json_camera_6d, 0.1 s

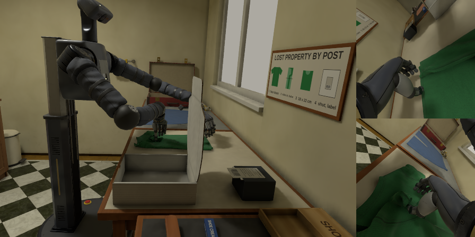R -121 101 1314, -4 94 33, 2 -33 95, 49, tips 14 15 124, 21 79 125, 4 79 126, -13 80 122, -28 81 110. L 152 90 1305, 18 98 13, -29 -7 96, 45, tips 15 -17 124, 21 -77 126, 4 -78 125, -12 -78 122, -27 -80 109. Base. Camera 442, 5 -97 -23
{"right": {"position": [-0.121, 0.101, 1.314], "rotation": [-0.999, -0.049, 0.005, 0.021, -0.326, 0.945], "gripper": 0.049, "thumb": [0.014, 0.015, 0.124], "index": [0.021, 0.079, 0.125], "middle": [0.004, 0.079, 0.126], "ring": [-0.013, 0.080, 0.122], "little": [-0.028, 0.081, 0.110]}, "left": {"position": [0.152, 0.090, 1.305], "rotation": [-0.941, 0.209, -0.266, -0.286, -0.071, 0.956], "gripper": 0.045, "thumb": [0.015, -0.017, 0.124], "index": [0.021, -0.077, 0.126], "middle": [0.004, -0.078, 0.125], "ring": [-0.012, -0.078, 0.122], "little": [-0.027, -0.080, 0.109]}, "base": [0.000, 0.000, 0.000]}

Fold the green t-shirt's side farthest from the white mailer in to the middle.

{"right": {"position": [-0.123, 0.098, 1.327], "rotation": [-0.999, -0.043, -0.002, 0.015, -0.381, 0.924], "gripper": 0.049, "thumb": [0.015, 0.015, 0.124], "index": [0.021, 0.078, 0.125], "middle": [0.004, 0.078, 0.126], "ring": [-0.013, 0.079, 0.122], "little": [-0.027, 0.082, 0.110]}, "left": {"position": [0.151, 0.080, 1.320], "rotation": [-0.945, 0.202, -0.258, -0.278, -0.077, 0.957], "gripper": 0.039, "thumb": [0.015, -0.023, 0.123], "index": [0.021, -0.073, 0.125], "middle": [0.004, -0.076, 0.124], "ring": [-0.012, -0.076, 0.122], "little": [-0.027, -0.079, 0.109]}, "base": [0.000, 0.000, 0.000]}
